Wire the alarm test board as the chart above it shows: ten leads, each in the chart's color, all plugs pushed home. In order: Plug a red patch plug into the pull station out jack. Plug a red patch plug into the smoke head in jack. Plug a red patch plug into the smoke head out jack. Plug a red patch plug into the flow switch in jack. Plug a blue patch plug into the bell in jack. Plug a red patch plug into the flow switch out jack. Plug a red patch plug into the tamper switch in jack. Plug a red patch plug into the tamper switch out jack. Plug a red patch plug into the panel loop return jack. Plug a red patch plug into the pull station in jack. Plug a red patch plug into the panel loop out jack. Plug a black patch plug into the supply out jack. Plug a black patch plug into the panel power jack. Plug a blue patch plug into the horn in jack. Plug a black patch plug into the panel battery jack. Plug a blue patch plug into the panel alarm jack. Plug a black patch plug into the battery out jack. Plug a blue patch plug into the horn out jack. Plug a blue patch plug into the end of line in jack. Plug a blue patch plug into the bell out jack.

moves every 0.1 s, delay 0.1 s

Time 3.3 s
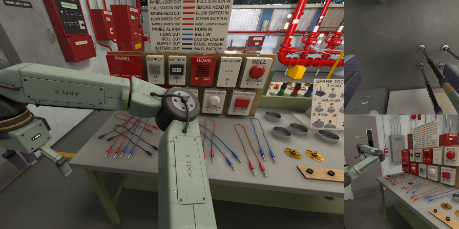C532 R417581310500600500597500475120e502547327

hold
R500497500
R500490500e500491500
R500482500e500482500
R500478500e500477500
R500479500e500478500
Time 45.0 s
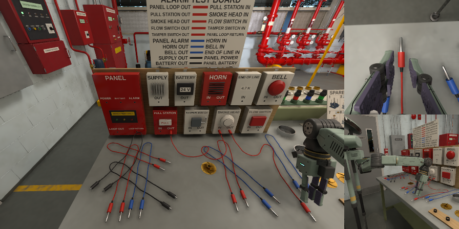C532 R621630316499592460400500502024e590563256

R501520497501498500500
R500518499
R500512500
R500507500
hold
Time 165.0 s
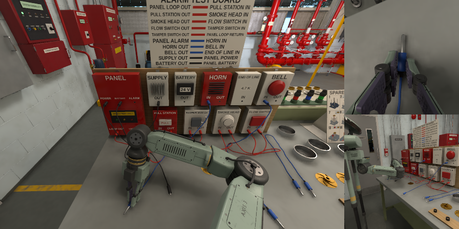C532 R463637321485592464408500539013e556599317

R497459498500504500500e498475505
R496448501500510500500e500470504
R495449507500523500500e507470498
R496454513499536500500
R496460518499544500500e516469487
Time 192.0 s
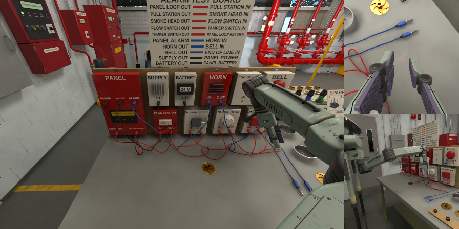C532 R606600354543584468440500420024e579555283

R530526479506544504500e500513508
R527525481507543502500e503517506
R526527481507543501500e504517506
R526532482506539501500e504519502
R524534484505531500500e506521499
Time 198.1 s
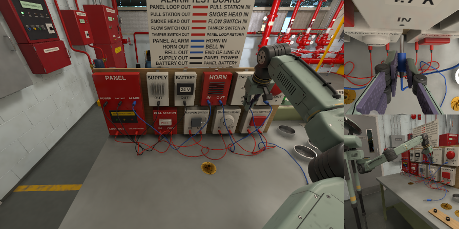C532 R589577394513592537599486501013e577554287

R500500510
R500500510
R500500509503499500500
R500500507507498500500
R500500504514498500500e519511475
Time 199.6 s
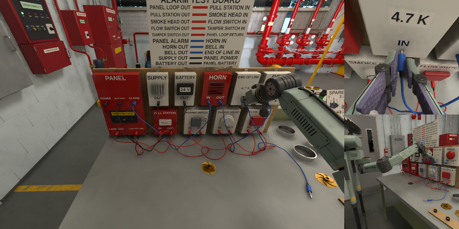C532 R589578402508561579599486501013e589572270

hold
hold
R499501504501500500511
R499501502
R499501501
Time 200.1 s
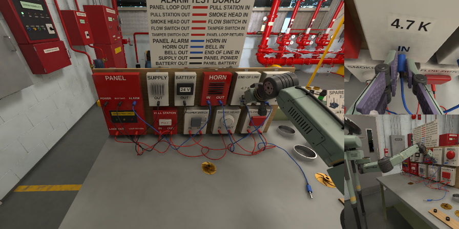C532 R588577404508561579599486501016e589572271

R501500497
R502497488
R503495476499498500500e506500478
R504495462497489500500e508505470
R507497453495479500500e508514470
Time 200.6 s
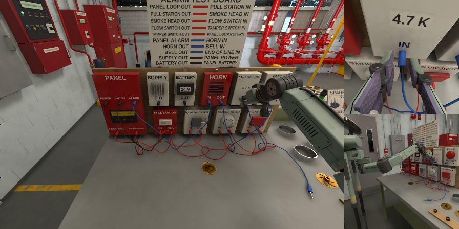C532 R589577399507561579599486502024e590572266

R509503452492469500500e505518481
R509505455491461500500e501515498
R508508458491457499500e498506513
R507511458491456498500e496496522
R507513459492458496500
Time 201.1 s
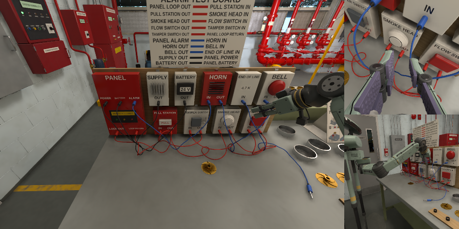C532 R593578373463571560578489561024e592578262

R507515459492458494500
R507517458493457493500e491481523
R506518460494458493500e491471517
R506518461495458492500e489460507
R505518464496460491500e488454502
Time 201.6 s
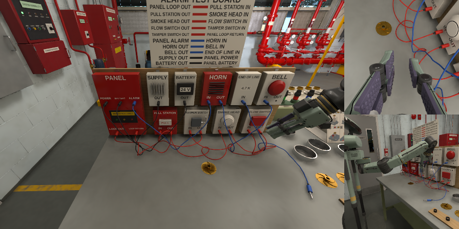C532 R597587352443581515515493599024e588567271

R506519464498461491500e489457498
R507521464499460491500e492470495
R507524465501457491500e497482489
R505525468502457491500e502491483
R505529469503459492500e505497475
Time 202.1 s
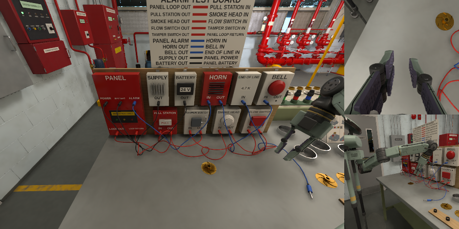C532 R600598334461589477444497583024e585553265

R505533471504464493500e508503471
R504533479503477496500e507506476
R503528488501490499500
R502518494500497500500
R500508499
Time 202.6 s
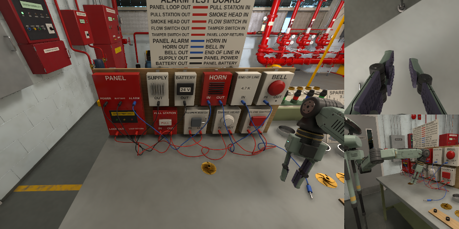C532 R602614323481593468414500551024e588556255

hold
hold
hold
B502497500
B505490500
R501500500 B510482500
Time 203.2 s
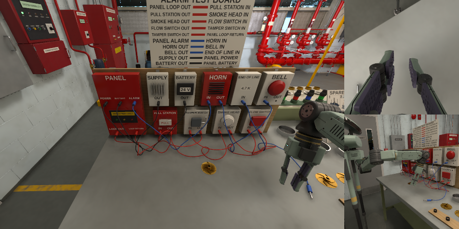C532 R602615323481593468414500551024e590556256

B514474500
B518468500
B520464500
B522461499
B522461499
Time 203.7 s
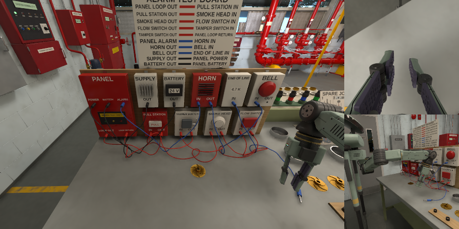C532 R602615322481593468414500551024e591556256

B520463500
B517468500
B515473500
B511481500
B507489500
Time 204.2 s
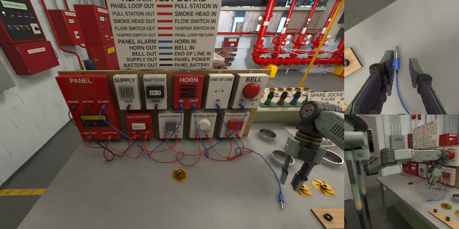C532 R601615322481593468414500551024e589556256

hold
hold
hold
hold
hold
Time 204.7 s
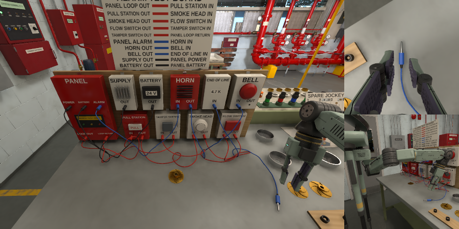C532 R601615323481593468414500551024e588556255

hold
R499514501
R499527501
R499535501e504515500
R500530500
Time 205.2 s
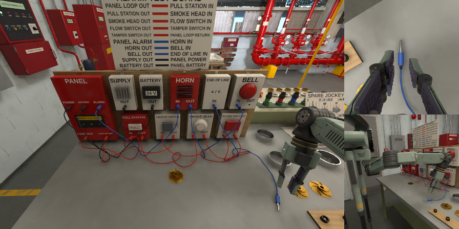C532 R601622323481593468414500551024e589559255

R499519500
R500507500
hold
hold
R501507499499499501500
R501515498
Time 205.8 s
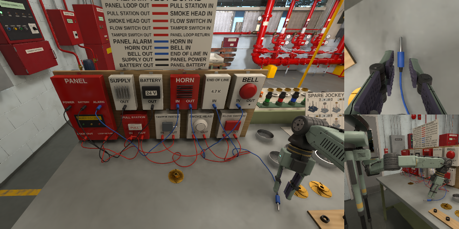C532 R601628323481593468414500551024e590563255

R500520498
R500519499499500500500e501506502
R500513500e500503501
R500506500
R500503500
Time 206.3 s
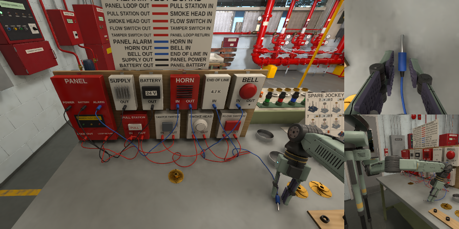C532 R601637322480592466413500550024e591567257

hold
R500503500500500500476
hold
hold
hold
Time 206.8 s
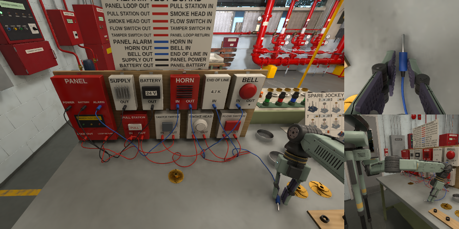C532 R602637322481592466413501550014e591567257

hold
hold
hold
hold
R497490499
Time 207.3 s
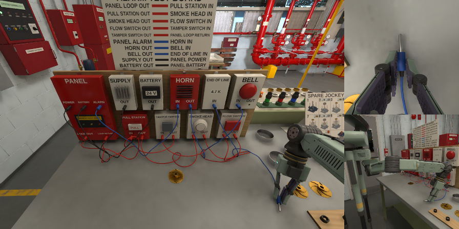C532 R602637322481592466413501550013e591567257

R496477498
R496459498500504501500e496480495
R496449500500510501500e494475496
R496447504500522500500e493474496
R496453509500534500500e494479496
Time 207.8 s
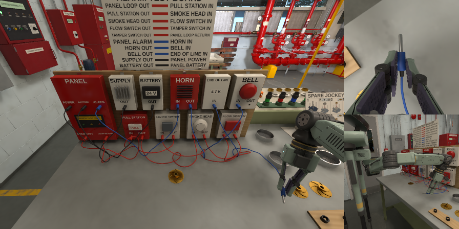C532 R600620322477592468419500558013e589560255

R497460514500542500500e495484496
R497467516500544500500e495485494
R497472519500545500500e496489491
R498475521501545500500e500497488
R498477522501544500500e503504487
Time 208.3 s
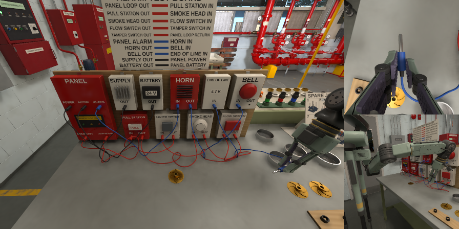C532 R598601330463592492481501598013e587551252

R498478524500544500500e502504488
R497479526500545500500e502504490
R497480528500546500500e502504492
R497481529500546500500e501503495
R497482530500544500500e501502502
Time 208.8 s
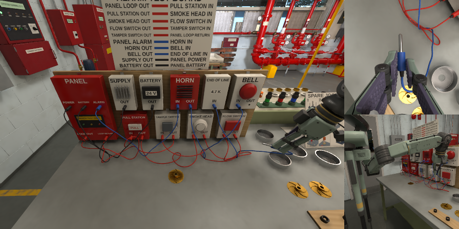C532 R597589345471593524564500577013e588552246

R497482533500545500500e500501507
R497483535500544500500e499499515
R496484541500542500500e497498527
R496485548500538499500e493495540
R496488551500526499500e489495548
